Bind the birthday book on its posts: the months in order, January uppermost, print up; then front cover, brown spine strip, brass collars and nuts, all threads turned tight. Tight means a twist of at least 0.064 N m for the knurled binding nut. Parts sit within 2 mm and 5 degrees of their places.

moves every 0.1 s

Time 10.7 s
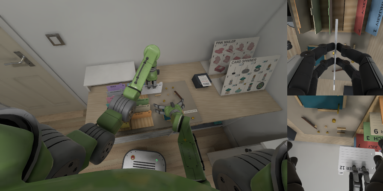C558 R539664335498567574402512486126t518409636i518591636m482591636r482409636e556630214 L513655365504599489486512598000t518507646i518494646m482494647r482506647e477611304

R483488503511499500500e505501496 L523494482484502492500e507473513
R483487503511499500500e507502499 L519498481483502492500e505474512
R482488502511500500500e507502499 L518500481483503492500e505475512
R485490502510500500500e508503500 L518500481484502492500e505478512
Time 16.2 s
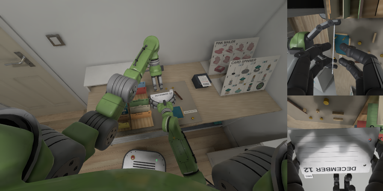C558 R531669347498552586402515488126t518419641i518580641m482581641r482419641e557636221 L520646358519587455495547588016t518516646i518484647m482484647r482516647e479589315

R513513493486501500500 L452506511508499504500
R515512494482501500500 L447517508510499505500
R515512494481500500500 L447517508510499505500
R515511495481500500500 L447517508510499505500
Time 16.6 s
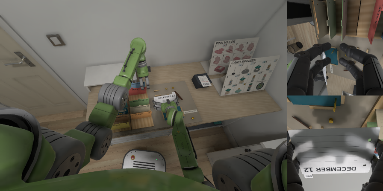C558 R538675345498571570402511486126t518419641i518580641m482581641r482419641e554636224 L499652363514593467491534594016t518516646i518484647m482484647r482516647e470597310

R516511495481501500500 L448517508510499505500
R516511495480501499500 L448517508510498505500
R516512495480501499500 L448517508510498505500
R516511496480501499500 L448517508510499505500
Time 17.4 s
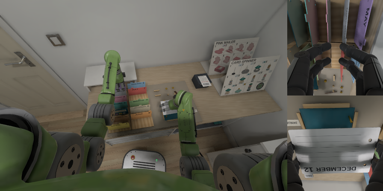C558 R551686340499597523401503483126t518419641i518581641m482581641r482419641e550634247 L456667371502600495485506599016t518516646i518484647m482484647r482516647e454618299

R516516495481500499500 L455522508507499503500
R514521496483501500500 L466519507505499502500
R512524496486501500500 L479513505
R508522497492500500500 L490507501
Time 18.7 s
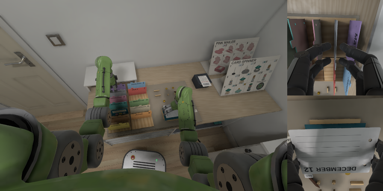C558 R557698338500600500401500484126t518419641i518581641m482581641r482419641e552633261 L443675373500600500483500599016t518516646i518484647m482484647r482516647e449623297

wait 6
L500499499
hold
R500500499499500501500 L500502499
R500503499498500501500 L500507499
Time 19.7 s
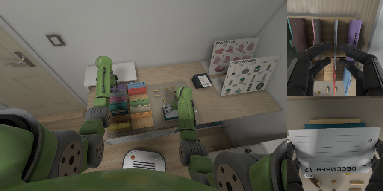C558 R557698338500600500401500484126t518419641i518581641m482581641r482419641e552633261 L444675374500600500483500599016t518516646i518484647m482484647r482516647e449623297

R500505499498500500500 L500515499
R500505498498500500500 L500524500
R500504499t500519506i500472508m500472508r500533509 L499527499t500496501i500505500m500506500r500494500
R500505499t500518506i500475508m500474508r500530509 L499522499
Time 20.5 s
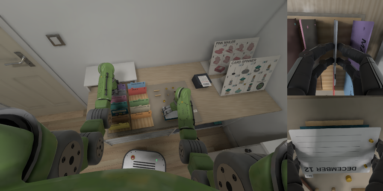C558 R557703338499600497401499484126t518420642i518582641m482582640r482419641e552634263 L443687374500600500483500599001t518508647i518492647m482492647r482508647e449626296

R500507499t500507503i500488505m500488505r500513505 Lt500496498i500506497m500507497r500493497
Rt500501500i500498501m500498501r500501501 Lt500488493i500519489m500519489r500481489
Rt500499500i500501500m500500499r500499500 Lt500480488i500529481m500530480r500470480
Rt500499499i500501499m500501499r500499499 Lt500478487i500531479m500532478r500468478
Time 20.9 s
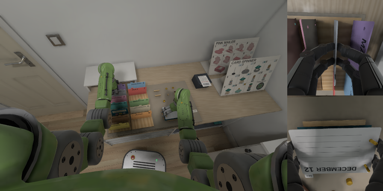C558 R557705338499600497401499484126t518418641i518584640m482584639r482417640e552634263 L443687374500600500483500599000t518507646i518494646m482494646r482506646e449626296

Rt500498499i500501499m500501499r500499499 Lm500531479
Rt500498498i500501498m500502499r500498498 Li500530480
Rt500492494i500506496m500506496r500494496
Rt500493495m500507496r500493495
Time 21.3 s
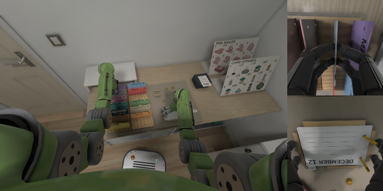C558 R557705338499600497401499484126t518414638i518586638m482587638r482414638e552634263 L443687374500600500483500599000t518506646i518494646m482494646r482506646e449626296

Ri500504498m500504498r500496498
Rt500498500
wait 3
Rr500499500
hold
hold
R500492499 L501491499
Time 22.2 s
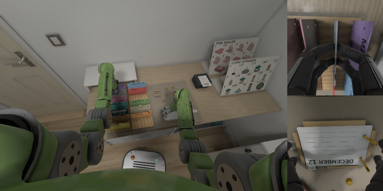C558 R557705338499600497401499484126t518409635i518590635m482591635r482409636e552634263 L443687374500600500483500599000t518506646i518494646m482494646r482506646e449626296

R500483499501500500500 L501481498
R499469499503500500500 L504468492
R498460497505500500500 L510460486
R496461494510500500500 L521457486
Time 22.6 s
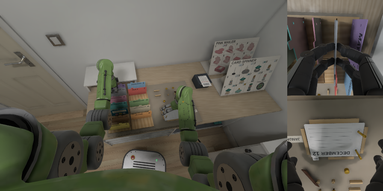C558 R557694337499600501401500484126t518409635i518590635m482591635r482409636e552633259 L445676371500600501483499599000t518506646i518494646m482494646r482506646e450625294

R495470492514499500500 L531460491
R494478491517499500500 L539465497
R494481492517499500500 L543468502498500500500
R493483493517499501500 L546472502497501499500
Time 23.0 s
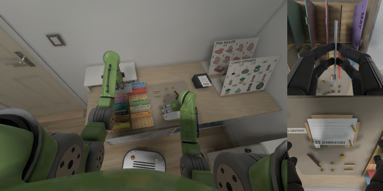C558 R554684336500597523402504483126t518409635i518590635m482591635r482409636e551634245 L460661370500600500483500599000t518506646i518494646m482494646r482506646e455619296

R492483494518499501500 L548477499495501498500
R490482494518500501500 L550485493493501496500
R488481494518500500500e500501478 L550490488490501495500e517470510
R486481496518499500500 L550495484488502495500e517470510
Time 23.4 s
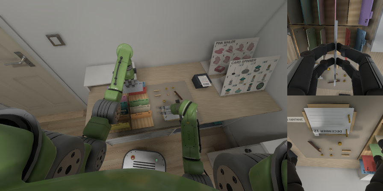C558 R550676334499589546402507484126t518409635i518590635m482591636r482409636e550635230 L480655368504599491485510598000t518506646i518494646m482494646r482506646e462609300

R484481497519499500500e505495466 L550496483488502494500e510483507
R482481499518499501500e508493469 L550498483487502494500
R479481501518499501500e505497484 L549499483487502494500e519478515
R477481503518499500500e515498481 L549500484487502494500
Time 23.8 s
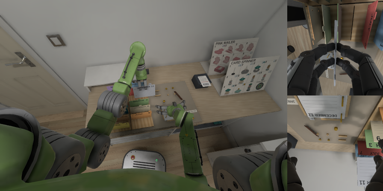C558 R543668335498575566402511485126t518409635i518590635m482591636r482409636e553634218 L501654361510596473489528595000t518506646i518494646m482494646r482506646e470600305

R475481505518499500500e518498485 L549501483488501494500
R474480505518499500500e519497491 L549501483488501494500
R474482505517499501500 L545502483488501494500
R480486503513499501500 L535501488491501495500
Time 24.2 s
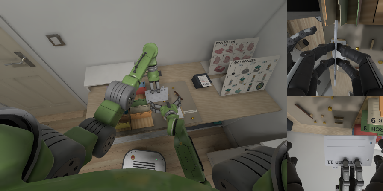C558 R533660338497557582402514487126t518409635i518590635m482591636r482409636e561633214 L521654354517588456494545589000t518506646i518494646m482494646r482506646e478593311

R487491502508499501500 L522500492495501496500
R493495500504499500500 L510500496498500498500
R496498499502500500500
hold
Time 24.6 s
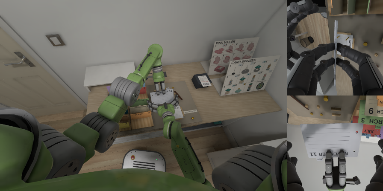C558 R529657338496550586402515487126t518409635i518590635m482591636r482409636e563633214 L527655352519585452496550587000t518506646i518494646m482494646r482506646e481592313

hold
hold
hold
hold
L498500499
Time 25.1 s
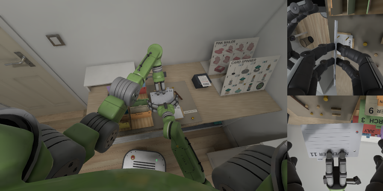C558 R529657338496550587402514487126t518409635i518590635m482591636r482409636e563633214 L527655352519585452496550587000t518506646i518494646m482494646r482506646e481592313

hold
hold
hold
R500502504
R500506511
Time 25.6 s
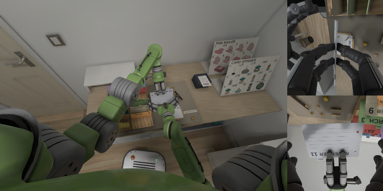C558 R529658339496550587402514487126t518409635i518590635m482591636r482409636e563633214 L527655352519586452496550587000t518506646i518494646m482494646r482506646e481592313

R501512520499500499500 L499499499
R501515525498500499500
R501513522
R500509515499500500500
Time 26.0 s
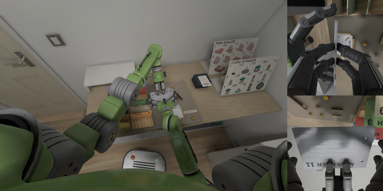C558 R530663348497551586402515487126t518409635i518590635m482591636r482409636e557636222 L527655352519586452496550587000t518506646i518494646m482494646r482506646e481592313

R500504507 L499499498
hold
hold
Rt500504502i500499501m500498501r500505503
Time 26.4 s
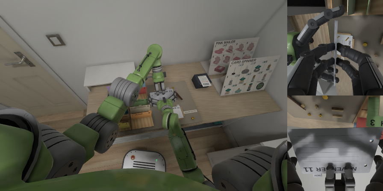C558 R530664350497552585402515487126t518409635i518590635m482591636r482409636e556637223 L527655352519586452496550587000t518506646i518494646m482494646r482506646e481592313

Rt500509507i500493506m500492506r500510507
Rt500512508i500489508m500489508r500512508
Rt500506504i500489507m500490507r500506503
R499500499t500500499i500498501m500499500
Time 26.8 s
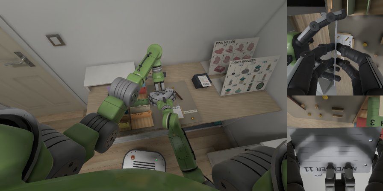C558 R530664350497552585402515487126t518417642i518585640m482585640r482416641e557637223 L527655352519586452496550587000t518506646i518494646m482494646r482506646e481592313

Rt500508503i500486506m500486506r500517507
Rt500519507i500472509m500472509r500532510
Rt500525508i500461510m500462510r500543511
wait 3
Rt500523507
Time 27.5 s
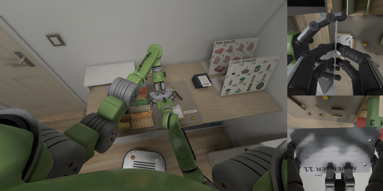C558 R530664350496552585402515487126t518420642i518582641m482582641r482419641e557637223 L527655352519586452496550587000t518507646i518494646m482493646r482507647e481592313

Lt500484491i500523487m500524486r500475486
Lt500494497i500508496m500509496r500491496
Lt500501500i500499500m500499500r500501500
Lt500501500i500499500m500499500
Lt500501500i500499500m500499500r500501500
Lt500501499i500498499m500498499r500501499
Lt500505500i500494500m500494500r500505500
Lt500508500i500493500m500493500r500508499
Li500494501
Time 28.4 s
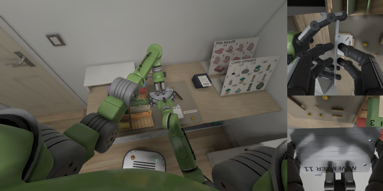C558 R530664350497552585402515487126t518420642i518582641m482582641r482419642e557637223 L527655352519586452496550587010t518514646i518488646m482488646r482513646e481592313

L499499499t500502500m500496500r500503500
Lm500498500
Li500499500
L499498499e500502502
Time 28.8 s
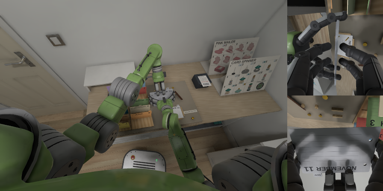C558 R530664350497552585402515487126t518420642i518582641m482582641r482419642e556637223 L527655352519585452496550587015t518516646i518485647m482484646r482516646e481592313

R500502498e500501501 L497492503e500500504
R501505496e500499497 L494483508e499495507
R502508493 L486474511503500501500
R504512491498500500500 L476472509507499503500
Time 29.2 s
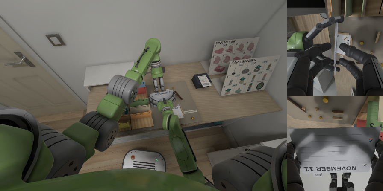C558 R531667348497552585402515487126t518420642i518582641m482582641r482419642e557636222 L523647355518587454495547588016t518516646i518484646m482484646r482516646e480590314

R508513491492500500500t500524507i500465509 L465481498512499505500
R512513492486501499500 L458493487515498507500
R514511493483501499500e495501508 L452504478516498507500e474521450
R515512494482501499500e490501518 L450509475514498507500e473521449
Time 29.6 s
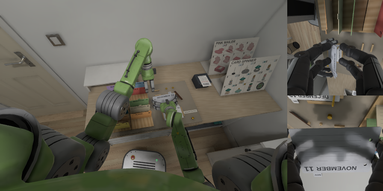C558 R536673346497567574402513485126t518420642i518582641m482582641r482419642e555636223 L506645351512596474489527596016t518516646i518484646m482484646r482516646e471594299

R515511496481501500500e490501523 L451515473511499506500
R515512496480501500500e491500526 L453521472508499505500
R516512496480501500500e493500527 L454525472506499504500
R517512496481501499500e495499529 L454525472505499503500
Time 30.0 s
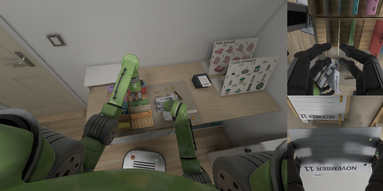C558 R543679344498585553402508483126t518420642i518582641m482582641r482419642e551637233 L487654341507599486486515598016t518516646i518484646m482484646r482516646e461605279

R516512495481501499500e496497530 L455524471506500503500
R516511494481501499500 L455524470506500504500
R516511494481501500500 L455524470506499504500
R516512495481501500500 L455525472505499503500
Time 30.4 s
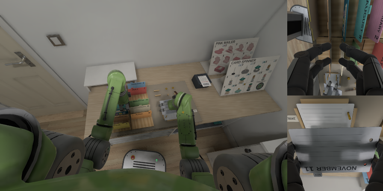C558 R550684341499596530402504482126t518420642i518582641m482582641r482419642e550635245 L468664330503600495484505599016t518516646i518484646m482484646r482516646e454616261

R516514496481501499500 L456526474505499503500
R516516496481501499500 L459527477504500503500
R514521496483501499500 L469522483502500502500
R511525496486501500500 L480516489
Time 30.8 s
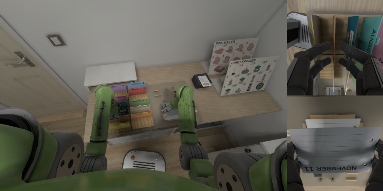C558 R556692339500600505401501483126t518420642i518582641m482582641r482419642e551633258 L454674322501600500484500599016t518516646i518484646m482484646r482516646e452623246

R506522497492501500500 L490508494
R503514499 L497503497
R501506499500500499500
R500502498
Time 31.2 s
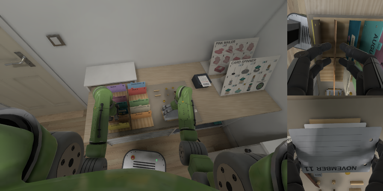C558 R557698338500600500401500484126t518420642i518582641m482582641r482419642e552634261 L452675321500600500484500599016t518516646i518484646m482484646r482516646e452624245

hold
hold
hold
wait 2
L501500499
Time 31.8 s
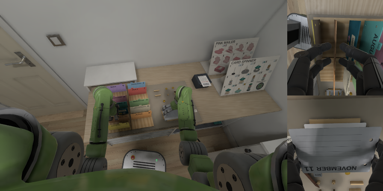C558 R557698339500600500401500484126t518420642i518582641m482582641r482419642e552634261 L452675321500600500484500599016t518516646i518484646m482484646r482516646e452624245

hold
hold
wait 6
R500504499499500500500 L500505499
R500508499t500520506i500469509m500469509r500536509 L500512499
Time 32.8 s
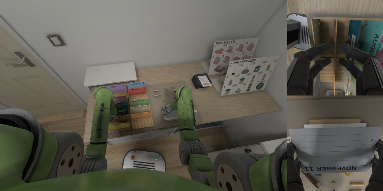C558 R557699338500600499401500484126t518420642i518582641m482582641r482419642e552634262 L452677321500600500484501599016t518516646i518484646m482484646r482516646e452624245

R500509499499500501500t500515506i500476508m500477508r500529509 L500521500
R500508499t500512505i500481507m500482507r500524508 L500527500501500500500t500498500i500503500m500502500r500498500
R500508499500500500500t500510504i500485506m500485506r500520507 L499524499t500496500i500505500m500505500r500495500
R500509499t500508504i500487506m500487506r500517507 L499516499t500496500
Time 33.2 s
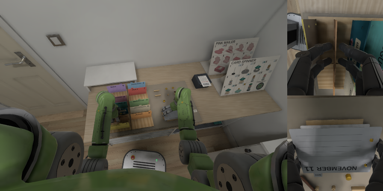C558 R557703338500600499401499484126t518420642i518584640m482584640r482419642e552634262 L452686321500600500484500599010t518513646i518487647m482487646r482513647e452628244

R500509499t500507503i500488505m500488505r500515506 L500507499t500496500i500505500m500505500r500495500
R500509499t500506502i500489505m500489505r500513505 Lt500496500i500505500m500505500r500495500
Rt500502501i500496502m500496502r500505502 Lt500496500i500505500m500505500r500495500
Rt500500499i500499501m500499501r500500499 L500500500t500496500i500505500m500505500r500495500
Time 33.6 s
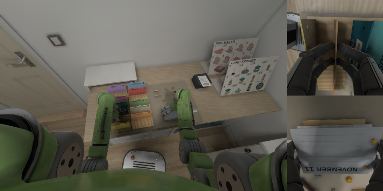C558 R557705339499600499401499484126t518419642i518585639m482586639r482418641e552635263 L452687321500600500484500599001t518509646i518492647m482492647r482509647e452628244

Rt500499499i500501500m500500499r500499499 Lt500496500i500501500m500504500r500499500
Rt500499499i500501499m500501499r500499499 Lt500493496i500512494m500512494r500488494
Rt500498499i500501498m500502499r500499499 Lt500485491i500524486m500523486r500476486
Rt500493495i500505496m500505497r500495497 Lt500478486i500533478m500532478r500468478
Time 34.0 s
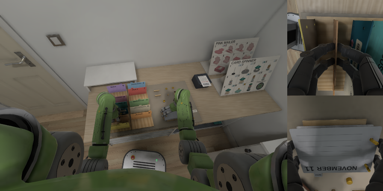C558 R557706338500600499401499484126t518417640i518587638m482588638r482416639e552635263 L452688321500600500484500599000t518507646i518494646m482494646r482507646e452628244

Rt500492495i500506496m500505497r500494496 Lt500479488i500531480m500530480r500469480
Ri500503498m500503498
Rm500501500r500497498
Rr500498499
hold
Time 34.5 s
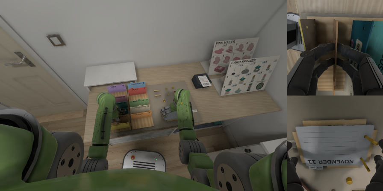C558 R557706338500600499401499484126t518409635i518591635m482592636r482410636e552635263 L452688321500600500484500599000t518507645i518494646m482495646r482507646e452628244

R500498499m500499500 L500498499
R500491499 L500490499
R500481499501500500500 L500480500
R499466498504500500500 L502466508
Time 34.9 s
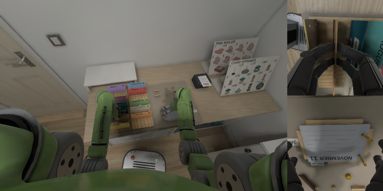C558 R557700338500600500401500484126t518409635i518591635m482590636r482409635e552634262 L452682321500600500484500599000t518507645i518494646m482495646r482507646e452627244

R497457496507500500500 L506457516
R495461494512499500500 L516453518
R493471492516499500500 L527455515
R492477490518499500500 L536459512499500500500
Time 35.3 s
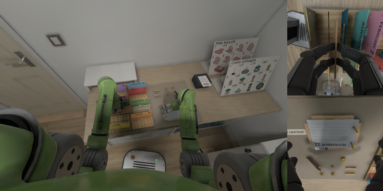C558 R555686337500598518402503483126t518409635i518591635m482590636r482409635e551634251 L460664329500600500484500599000t518507645i518494646m482495646r482507646e452620252

R492479490519499500500 L541463511497500499500
R491480492519499501500 L546474515493501497500e510477537
R489480494520499501500 L549485521489502495500e515481548
R487480496520499501500 L550493525486502493500e518480554
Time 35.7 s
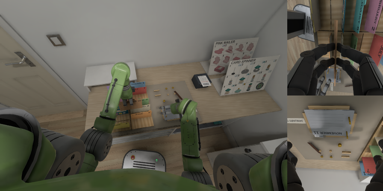C558 R551677335499590544402507483126t518409635i518591635m482591636r482409635e550635234 L479654336504599489486511598000t518507645i518494646m482495646r482507646e456611268

R485480497519499500500 L551496526485502492500
R481479498519500500500 L552498525486502492500
R479480500520499501500 L552499523487502493500
R476479502520499501500 L553500520488501493500
